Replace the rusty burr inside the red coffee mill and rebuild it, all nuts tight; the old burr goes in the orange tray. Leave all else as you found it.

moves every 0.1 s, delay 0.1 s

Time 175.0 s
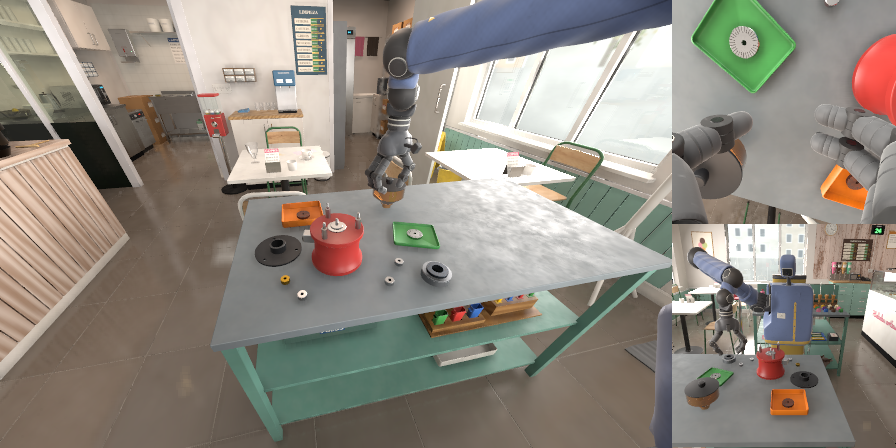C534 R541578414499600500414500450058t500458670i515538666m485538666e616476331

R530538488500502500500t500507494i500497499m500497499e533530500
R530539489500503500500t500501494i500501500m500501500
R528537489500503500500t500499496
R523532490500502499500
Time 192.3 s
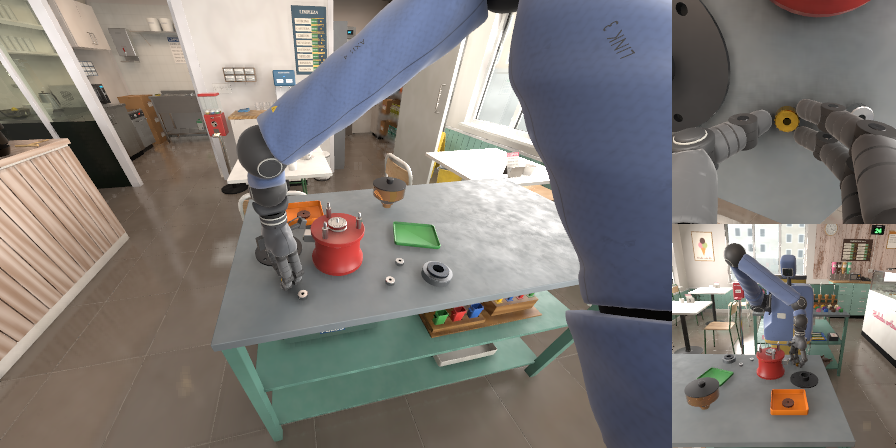C534 R462618355500600500564500423024t500476676i515522678m485522678e554470345

Ri500501500m500501500
Rt500505500i500495500m500495500
Rt500510500
Rt500504500
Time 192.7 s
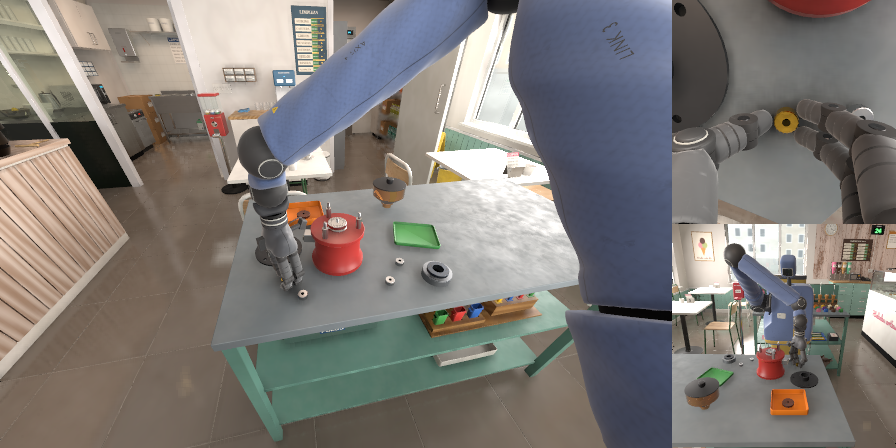C534 R462618355500600500564500423023t500476676i515522678m485522678e554470345

Rt500505500i500495500m500495500
Rt500501499i500498499m500498499
Rt500508497i500495498m500495498
Rt500513494i500491496m500492496
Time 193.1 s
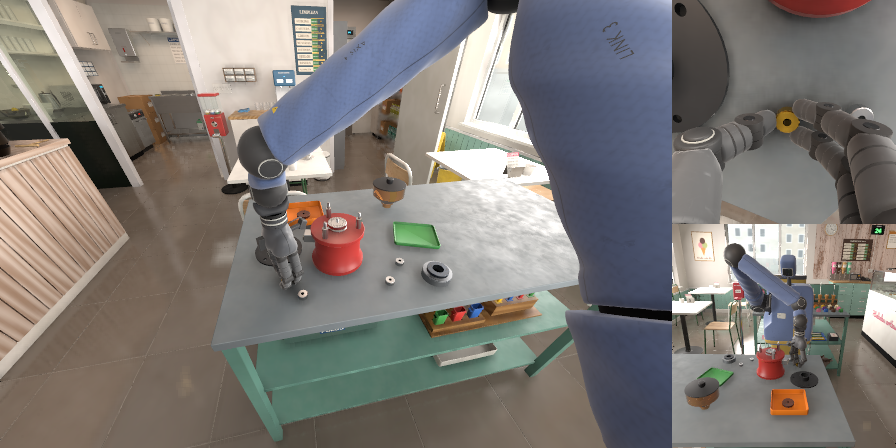C534 R462618355500600500564500423014t500481677i515518679m485517678e554470345

Rt500515494i500489496m500490496
R499499499
Ri500489496
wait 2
R499492499
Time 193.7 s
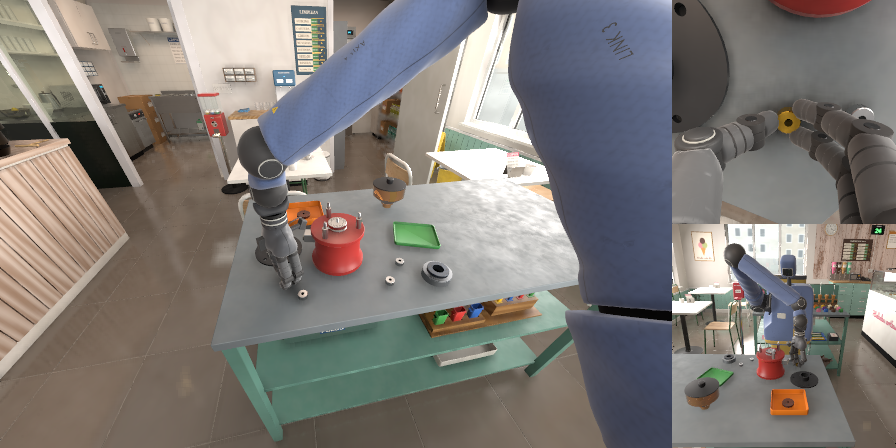C534 R462618355500600500564500423011t500484676i515518678m485517677e554470345

R499483499500498500500e503490492
R500469499500491500500e506481484
R501458500500483500500e510475478
R503451502500474500500
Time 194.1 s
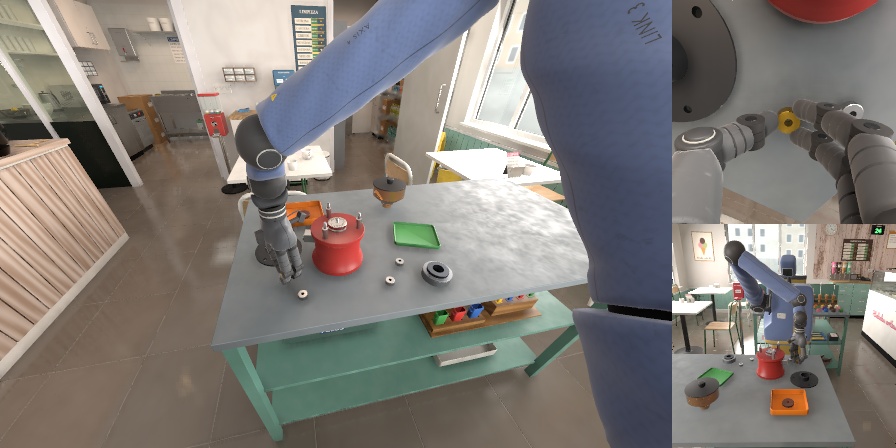C534 R462613355500600500566500425011t500484676i515518678m485517677e556465341

R506448504500466499500
R509447506500463499500e513469466
R511449507500463500500e514471465
R514456509500462500500e513475467
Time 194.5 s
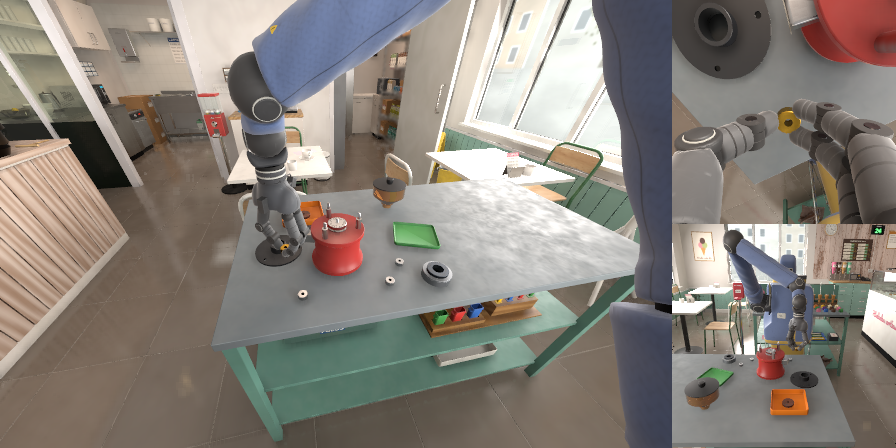C534 R465589357500600500594500467011t500484676i515518678m485517677e562452327

R517465511500462499500
R526475517500462499500
R535484522500462500500
R541492525500463500500e517492484
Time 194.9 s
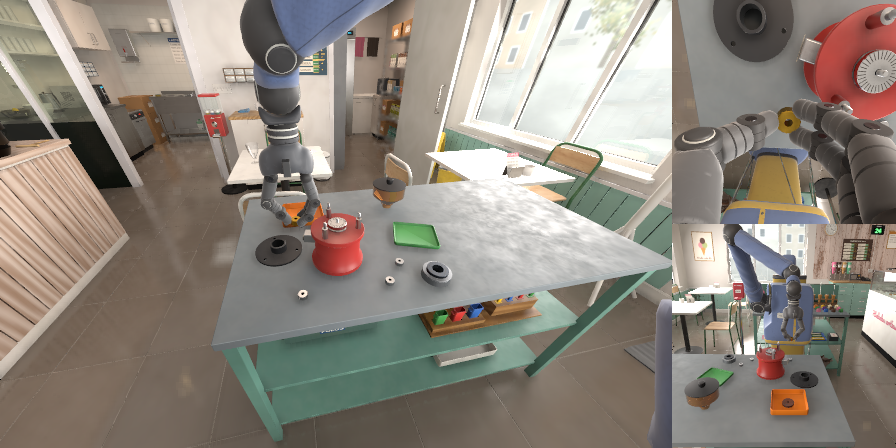C534 R474573363500600500597500525011t500484676i515518678m485517677e568442314

R542496526501463499500e513494487
R537499523501463499500e521505503
R531504519500467499500e528517518
R520512513500477499500e524522524
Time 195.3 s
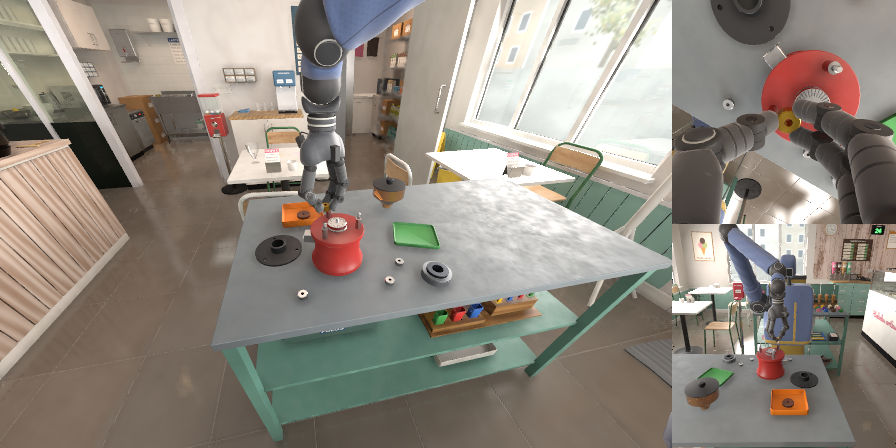C534 R492571374500600500568500573011t500484676i515518678m485517677e577441309

R510517506501488499500e516521524
R502515501e509517520
R499511498e506513516
R499506498e503508509
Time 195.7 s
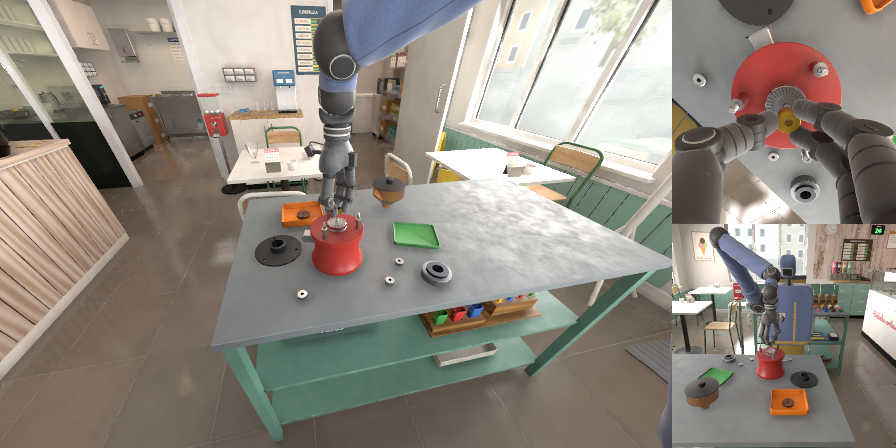C534 R498577378500600500550500587011t500484676i515518678m485517677e585449318

R499501499500500500500
hold
hold
R498499499
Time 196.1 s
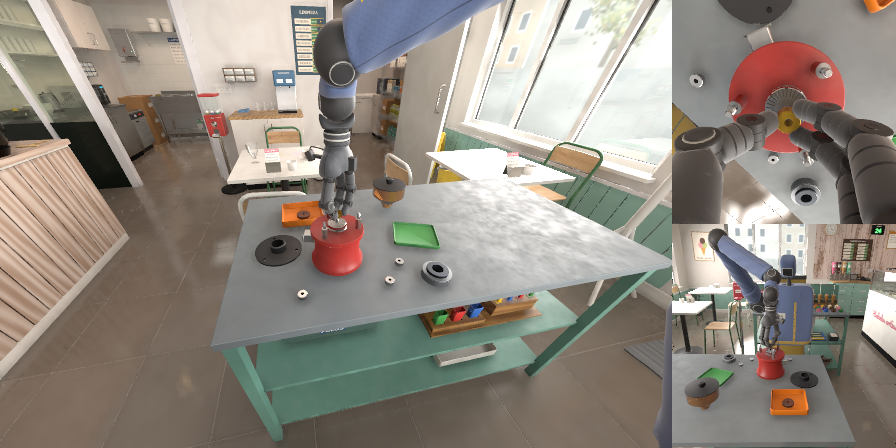C534 R498579378500600500550500587011t500484676i515518678m485517677e586451320

R497500499e503507508
R497501500e505511512
R499503500e506512512
R499503499e505510510
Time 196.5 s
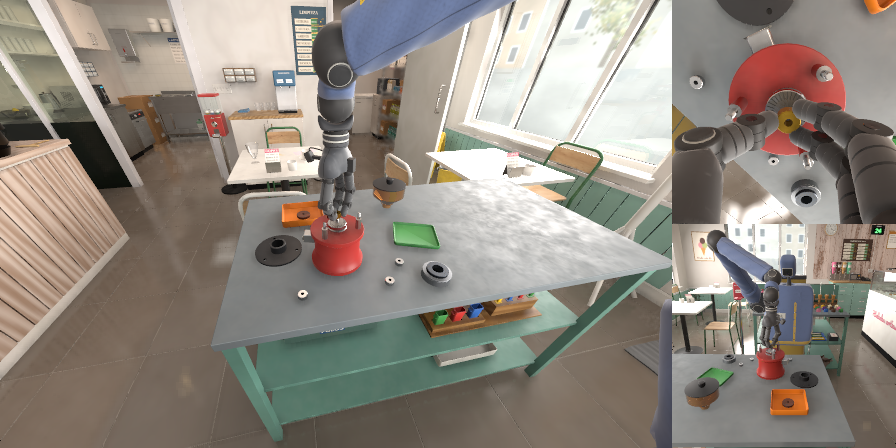C534 R498580378500600500550500587011t500484676i515518678m485517677e587453323

R499503498
R499503498
R498504499500499500500
R498504499t500510496m500492497
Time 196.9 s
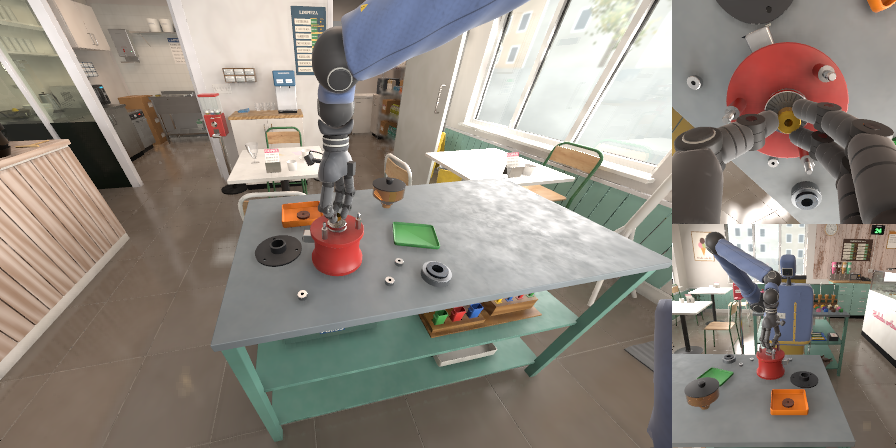C534 R498582378500600500550500587011t500484676i515518678m485517677e589455325

R499499499
Rt500512495i500488495m500490496
Rm500490497
Ri500489496
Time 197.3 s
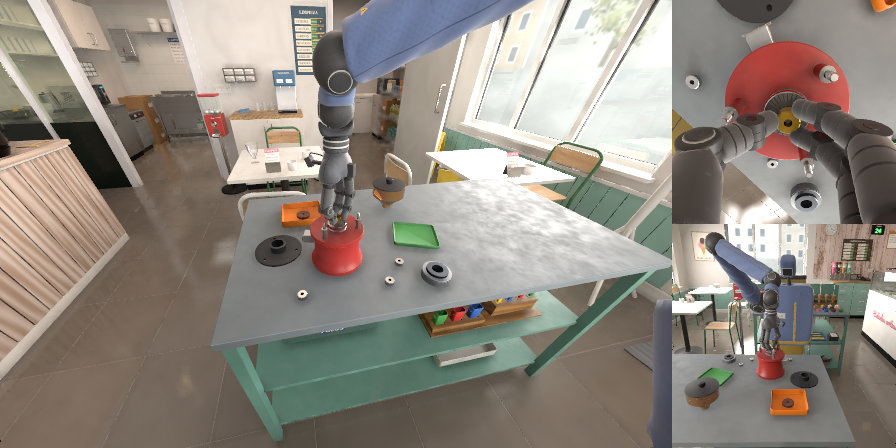C534 R498583378500600500549500587011t500483676i515517677m485517677e589456325

hold
hold
R498498499500504500500
R498499499500521500500t500511496i500490496m500491497
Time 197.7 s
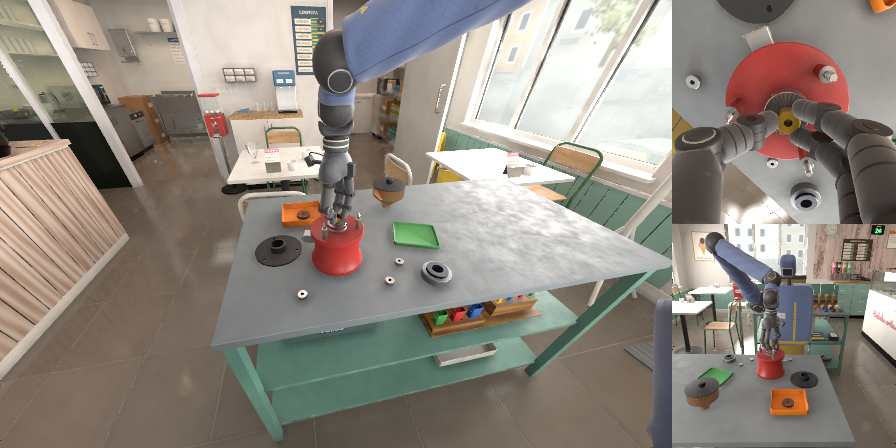C534 R498583378500600500549500587011t500484676i515517678m485517678e589456325

R498499500500539500500t500510496m500492497
R499499500500547500500t500509497i500491497e507512510
R499499500500548500500m500493498
R499499500500549500500t500508497i500492497
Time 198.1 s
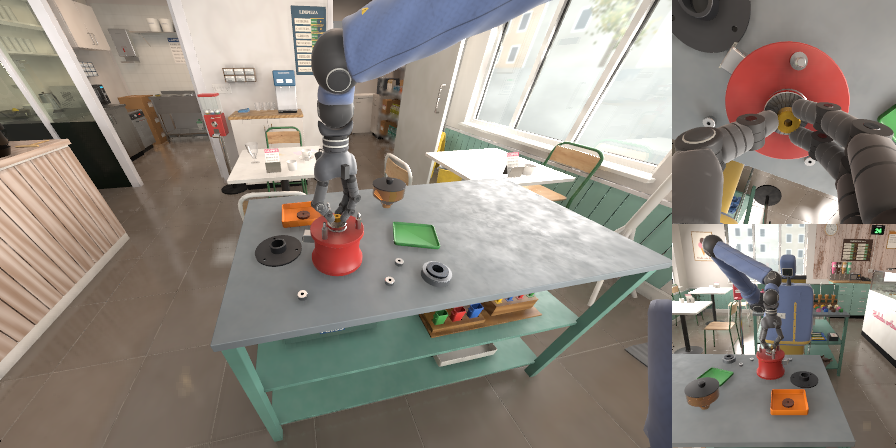C534 R498583379500600500589500545011t500483676i515517678m485517678e591459328

R499499500500549500500m500494498e506512510
R499499500500549500500
R499498499500548499500
R500499500500548499500e505512509
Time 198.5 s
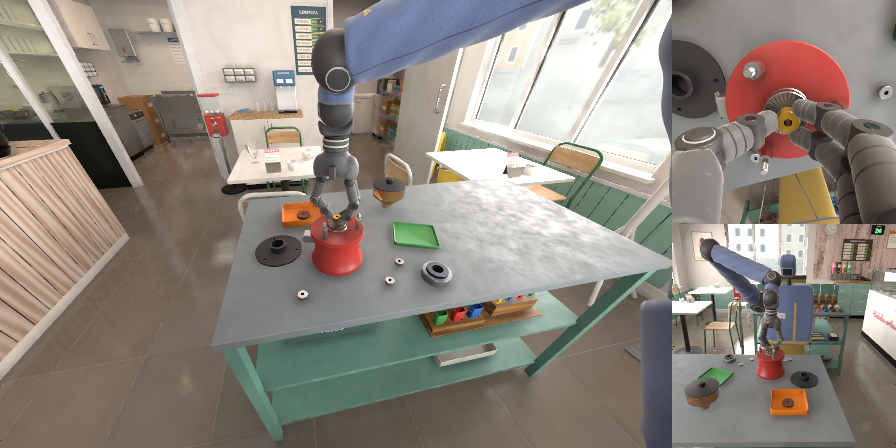C534 R498583379500600500596500471011t500483676i515517678m485517678e594464332

R500499499500548500500
R501499499500549500500e506511507
R500498499500548500500
R500498498500547499500
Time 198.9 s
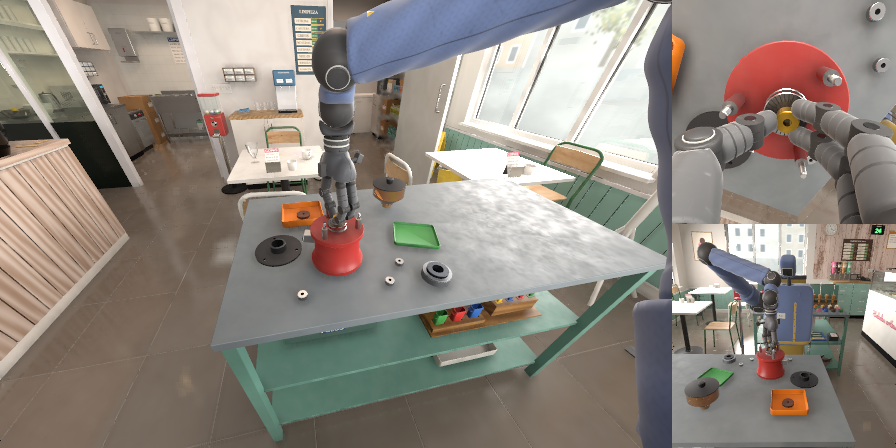C534 R498583379500600500559500419012t500482676i515517677m485516678e596469335

R501498498500546499500e504510507
R501498498500547500500i500494498m500495498
R500498497500547500500e505510506
R501498497500547500500
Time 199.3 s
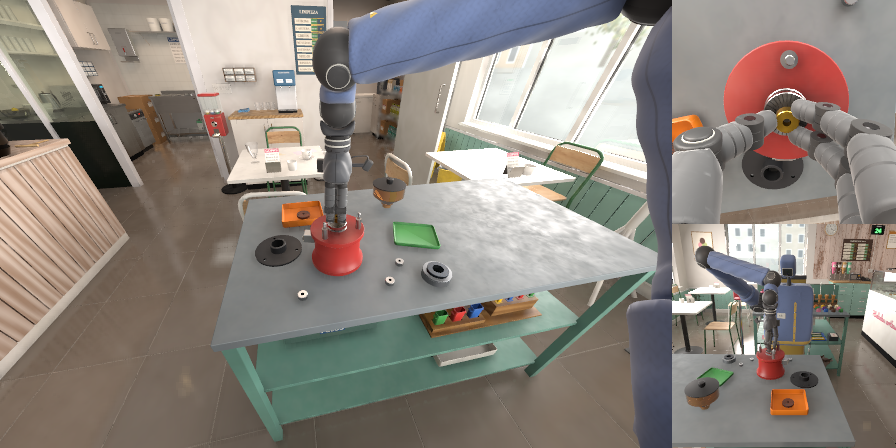C534 R499583380500600500491500400012t500482677i515516677m485516678e599474338

R500497497500547499500
R500498497500546500500e503509506
R500498497500547500500
R500497496500547500500e504509505
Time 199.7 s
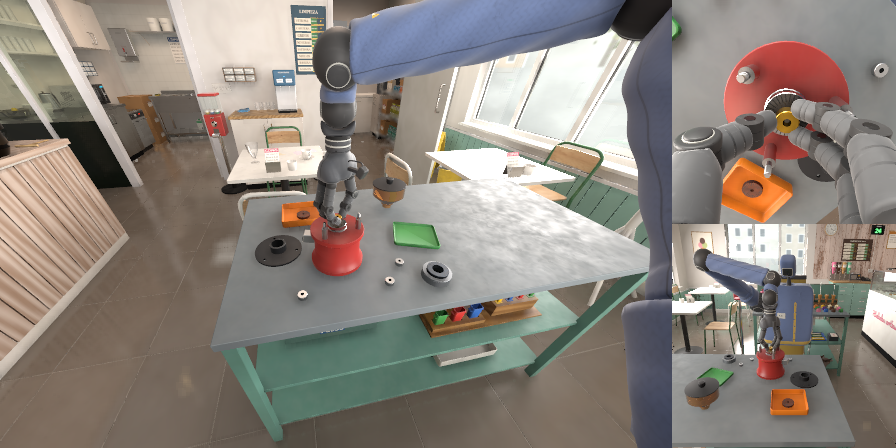C534 R499583379500600500421500438012t500482676i515516677m485516678e600477340

R500498497500546500500e503509505
R499498496500545500500
R499497496500544500500e502508505
R499498497500543500500e499494496
